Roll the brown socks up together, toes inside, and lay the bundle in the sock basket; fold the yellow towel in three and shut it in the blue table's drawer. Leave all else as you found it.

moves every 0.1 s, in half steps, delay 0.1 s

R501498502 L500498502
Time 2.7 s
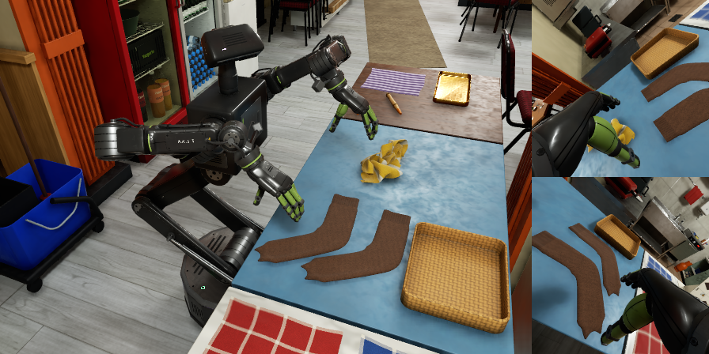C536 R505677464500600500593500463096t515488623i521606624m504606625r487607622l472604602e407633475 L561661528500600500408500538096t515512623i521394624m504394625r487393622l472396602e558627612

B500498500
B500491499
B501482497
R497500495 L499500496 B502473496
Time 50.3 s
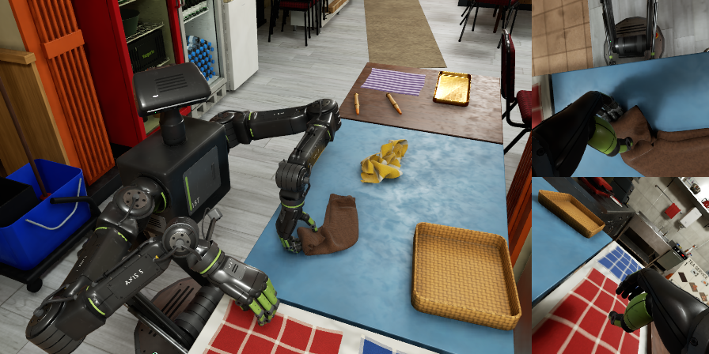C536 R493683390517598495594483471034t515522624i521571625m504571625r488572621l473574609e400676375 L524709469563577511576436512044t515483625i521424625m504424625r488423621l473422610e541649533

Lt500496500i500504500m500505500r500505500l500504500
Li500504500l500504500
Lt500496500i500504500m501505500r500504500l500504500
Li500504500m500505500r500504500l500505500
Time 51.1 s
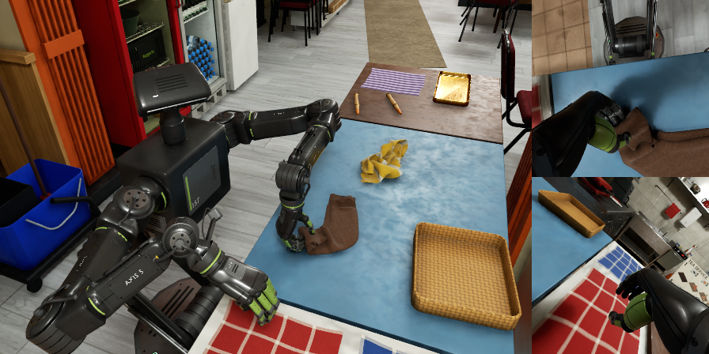C536 R493683390517598495594483471034t515522624i521571625m504571625r488572621l473574609e400676375 L524709469563577511576436512022t515473624i521435625m504437625r488435621l472433610e541649532

Lt500496500i500504500m500505500r500504500l500506500
Lt500496500i500504500r500504500
Lt500496500i500505500r500504500
Lt500495500
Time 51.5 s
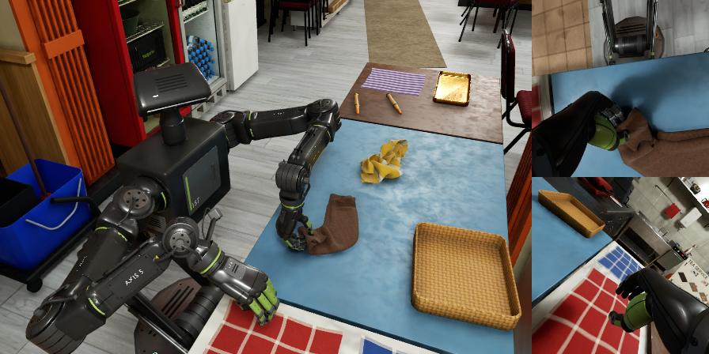C536 R493683390517598495594483471034t515522624i521571625m504571625r488572621l473574609e400676375 L524709469563577511576436512012t515468624i521440625m504443625r488440621l472441610e541649532

Lt500499500i500501500r500504500l500503500
Lt501484495i500508497m500506498r500506500l500505500
Lt503471487i499515494m501510496r500506500l500505500
Lt503470485i499516493m501510496
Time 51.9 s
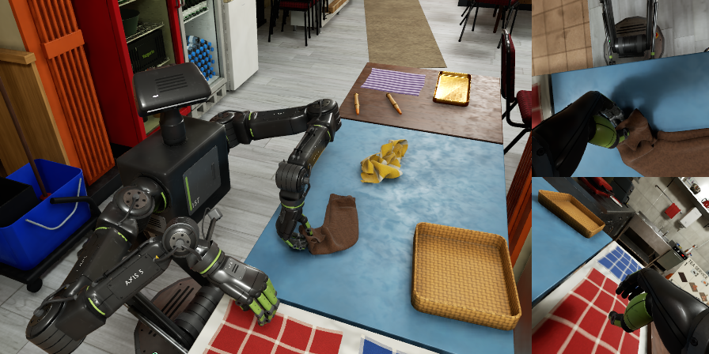C536 R493683390517598495594483471034t515522624i521571625m504571625r488572621l473574609e400676375 L524709469563577511576436512008t516466625i521442625m504443625r488444622l472443610e541649532

L500500502t503475488i499514494m501508496l501502500
L498502501t502479491i499512495m500508497
Lt501482493i499511496m500507497r500501500
L497502503t501486495i499509497m500507498r500502500l500501500
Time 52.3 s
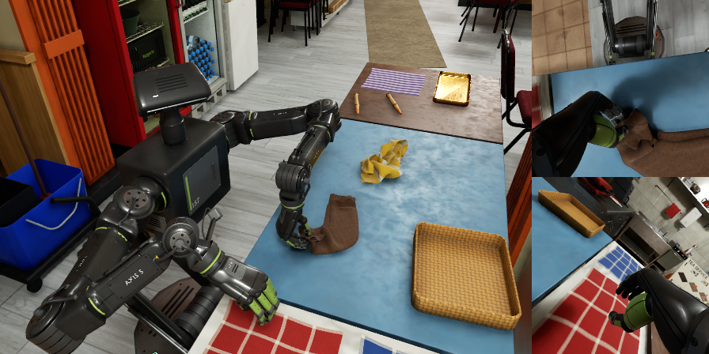C536 R493683390517598495594483471034t515522624i521571625m504571625r488572621l473574609e400676375 L523709469563577511576436512002t516461623i521444625m504444625r487449622l473447610e541650532

L497502503t500490497i500507498m500506498
L498504501t500493498i500506499m500505499l500501500
L498504501498502500500t500494499i500504499l500501500
L498502501t500495499m500504499r500501500
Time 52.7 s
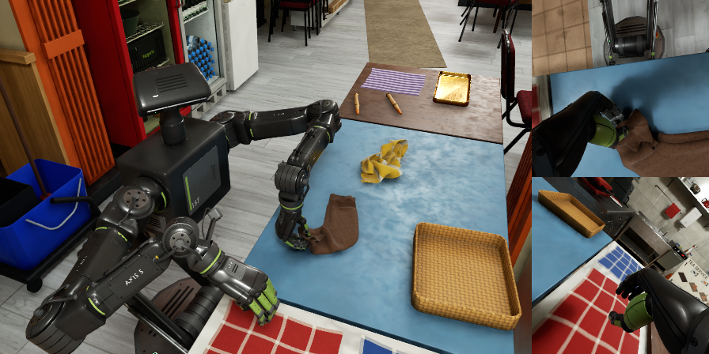C536 R493683390517598495594483471034t515522624i521571625m504571625r488572621l473574609e400676375 L523710469563577511576436512003t516462624i521444625m504445626r487450622l472448610e541650532

L498502501t500495499r500502500l500502500
L498502501t500496499
L497502503500500498500i500502500
L497502503500500500500t499497499
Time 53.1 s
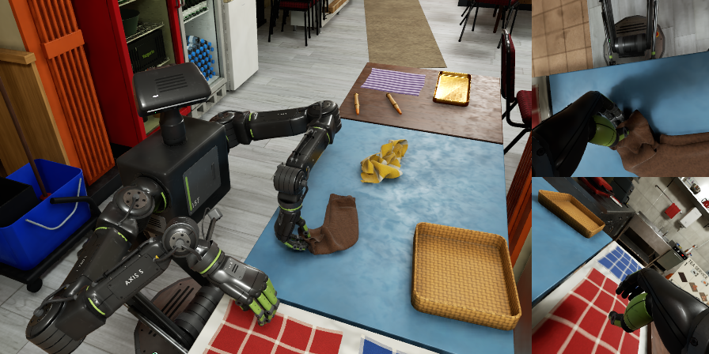C536 R493683390517598495594483471034t515522624i521571625m504571625r488572621l473574609e400676375 L522711469563577510576436512003t516464625i521445625m503446626r487452622l472450610e541650532

L501494502498496508500
L506482501495492519500
L514468501491486535500
L522458503488480547500
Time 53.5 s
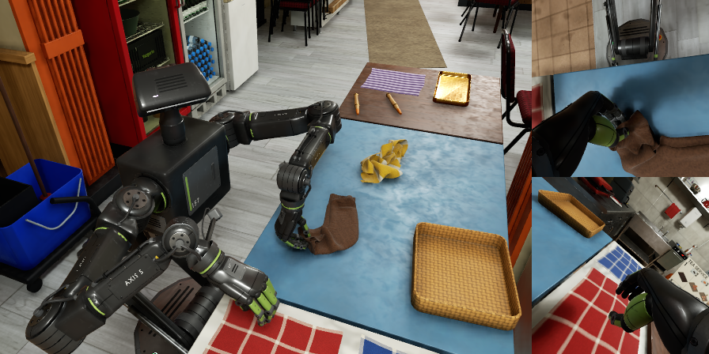C536 R493683390517598495594483471034t515522624i521571625m504571625r488572621l473574609e400676375 L523710469558581510579441515004t516464625i521445626m503447626r487452622l472450610e542651534

L533458506485474552500
L542464506481468551500
L549474508478462548500
L551482511476460546500e504538565
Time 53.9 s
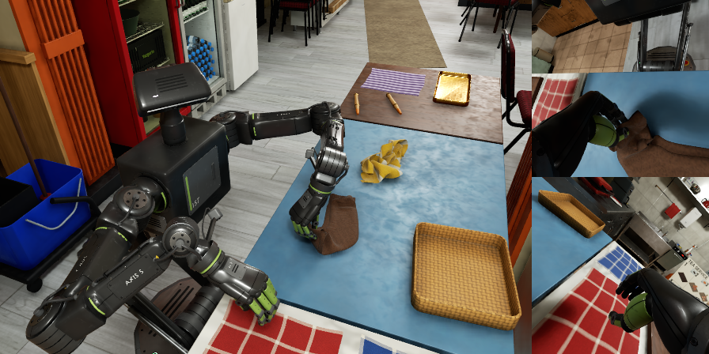C536 R493683391517598495594483471034t515522624i521571625m504571625r488572621l473574609e400676375 L527703470528596509590471533003t515464625i521445626m503447626r487452622l472450610e544658546

L546492514473460543500
L542502515469462542500
L535510517465464541500
L532518520463464540500
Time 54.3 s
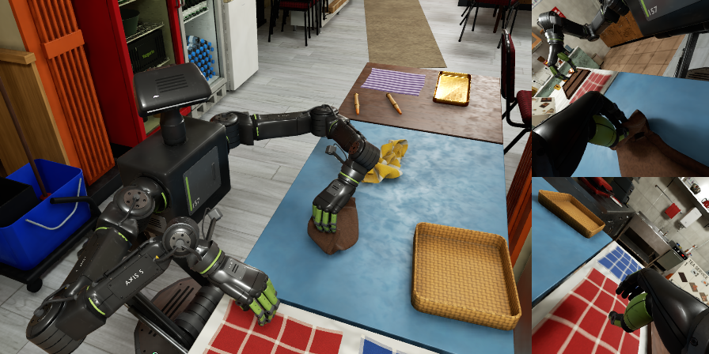C536 R493683390517598495594483471034t515522624i521571625m504571625r488572621l473574609e400676375 L537700471490599489577515562003t515464625i521445626m503447626r487452622l472450610e544668560

L528526521462466536500
L524534520463470532500e471562567
L516532517471478524500
L510524511482486516500
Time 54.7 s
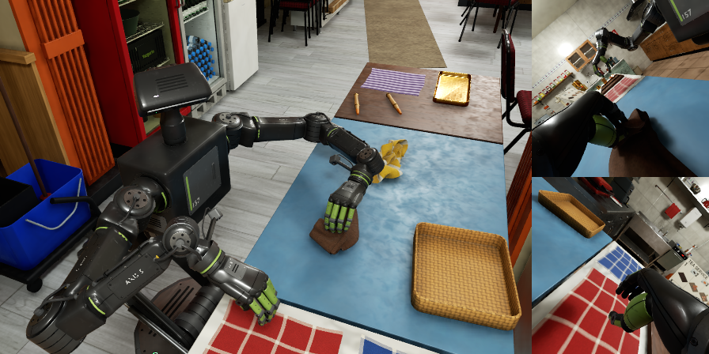C536 R493683391517598495594483471034t515522624i521571625m504571625r488572621l473574609e399676375 L543705474471585457550552569003t515464625i521445626m503447626r487452622l472450610e539683576

L503512505490494506500
L500504502498498501500
hold
hold
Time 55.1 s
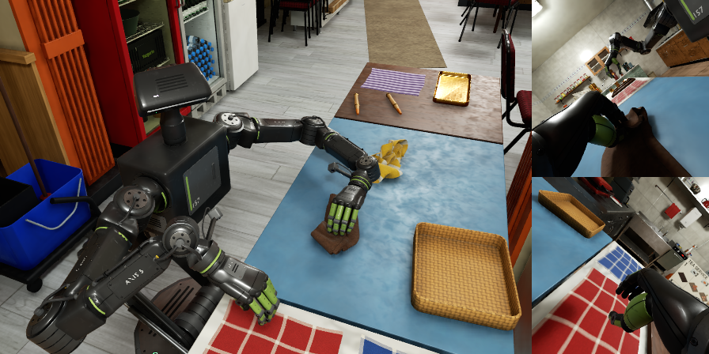C536 R493683391517598495594483471034t515522624i521571625m504571625r488572621l473574609e400676375 L545708475468579448542561567003t515464625i521445626m503447626r487452622l472450610e537688580

hold
hold
hold
L498500500
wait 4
Lt500499500i500499500m500499500r500498500l499498500
Lt500508500i500491500m500490500r500491500l497489501
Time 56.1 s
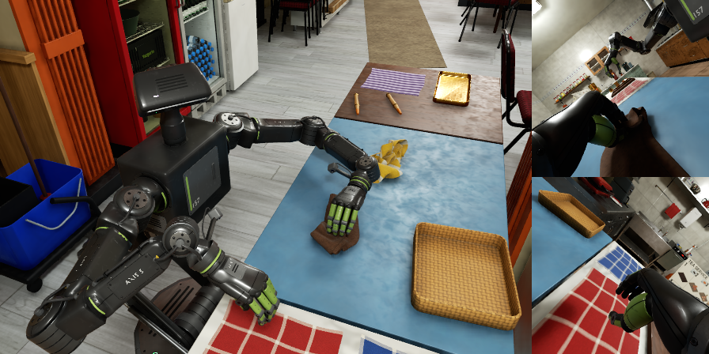C536 R493683391517598495594483471034t515522624i521571625m504571625r488572621l473574609e400676375 L544709475468579448542561567003t515464625i521445626m503447626r487452622l472450610e537688580

L500498502t500517500i500482500m501484500r499475501l499477501
Lt500519500i500481500m501482500r499473500l501475500
Li500485500m500485500r500480499l502483499
Lt500509499i500493499m500490499r501491499l502492499
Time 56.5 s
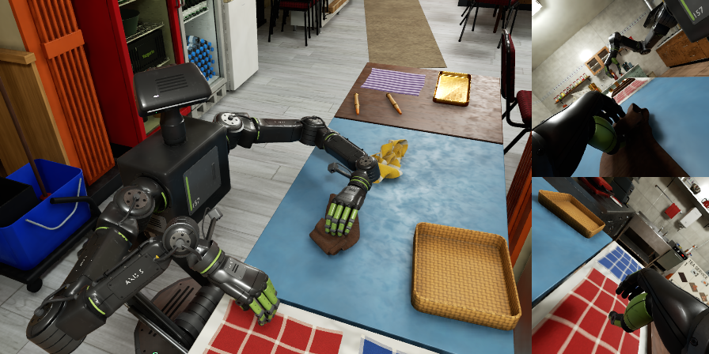C536 R493683391517598495594483471034t515522624i521571625m504571625r488572621l473574609e400676375 L544708475468579448542561567034t515477624i521427626m504430626r486427622l471427611e537688580

Lt500508500l501496499
Lt500509500
hold
Lt500509500l500499500
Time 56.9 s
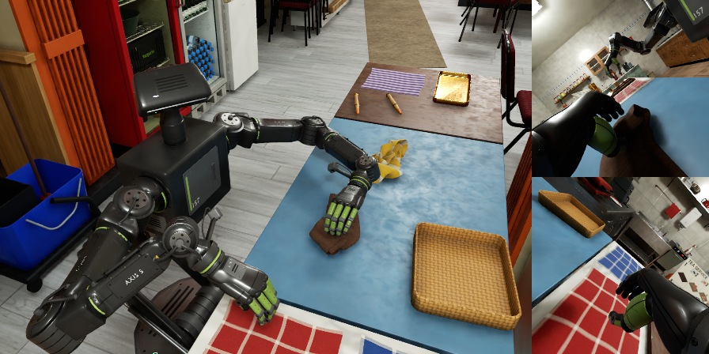C536 R493683391517598495594483471034t515522624i521571625m504571625r488572621l473574609e400676375 L544708475468579448542561567043t515481624i521423625m504423625r487422622l473421609e537687580

hold
L501500504t501509501
L503500505
L503498505t501509501
L503498505t500508501
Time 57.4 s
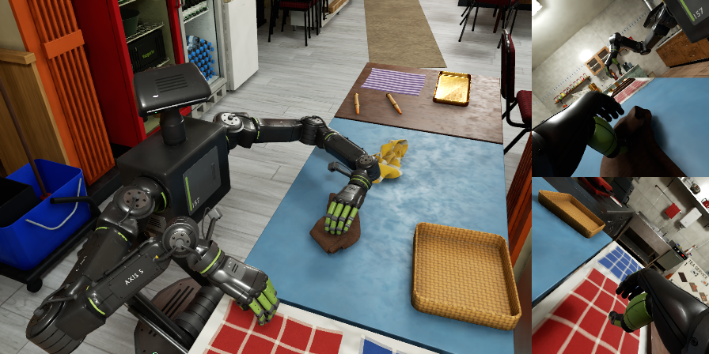C536 R493683391517598495594483471034t515522624i521571625m504571625r488572621l473574609e400676375 L544708475468579448542561567046t515483624i521423625m504423625r487422622l473420609e537687580

L502498507
L504498507
L504496507
L505488512503500497500
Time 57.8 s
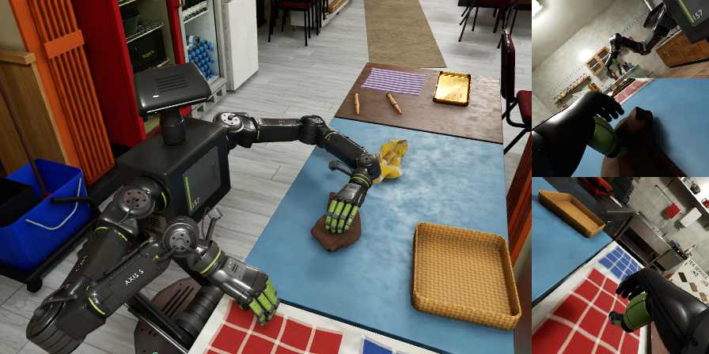C536 R493683391517598495594483471034t515522624i521571625m504571625r488572621l473574609e400676375 L545707476468579448542561567048t515486624i521423625m504423625r487422622l473420609e537687580

L508478517510500494500t499504500
L509464515519500488500t500501500
L503450505530500481500t500495500
L490444489542500471500t500494500
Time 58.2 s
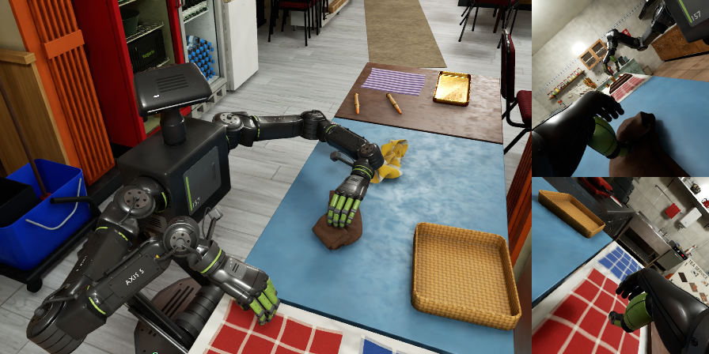C536 R493683391516598495594483471034t515522624i521571625m504571625r488572621l473574609e400676375 L547702479473586457546551573052t515490625i521423625m504423625r487422622l473420609e537682581

L481446470554500466500
L473462458561500462500
L469484451564498458500e518402387
L468500449564498458500e505408373
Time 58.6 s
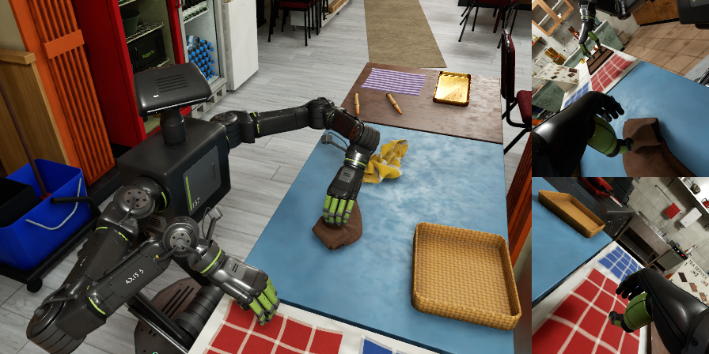C536 R493683391516598495594483471034t515522624i521571625m504571625r488572621l473574609e400676375 L544694475494599491553511584047t515485625i521423625m504422625r487422622l473420609e543665568

L468506449561500462500e491422364
L471508458549500469500e483444380
L479506470533500477500
L487502486518500486500
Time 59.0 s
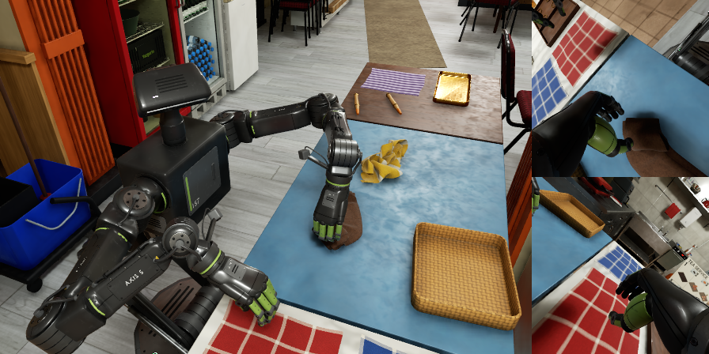C536 R493683390517598495594483471034t515522624i521571625m504571625r488572621l473574609e400676375 L539695465521591535549460578047t515484625i521423625m504422625r487422622l473420609e542648541

L494500499508500494500
hold
hold
hold
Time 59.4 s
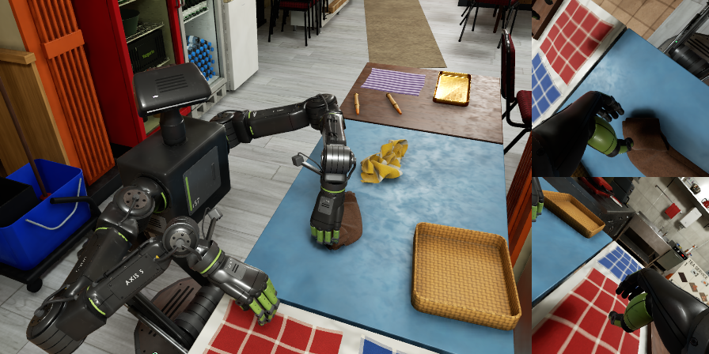C536 R493683391517598495594483471034t515522624i521571625m504571625r488572621l473574609e400676375 L537696464527586543545450574047t515484625i521423625m504422625r487422622l473420609e540646534

L497504505502512499500i500499500m500499500r500499500l500499500
L496508509505524495500
L495512513508538492500
L494518517511548488500
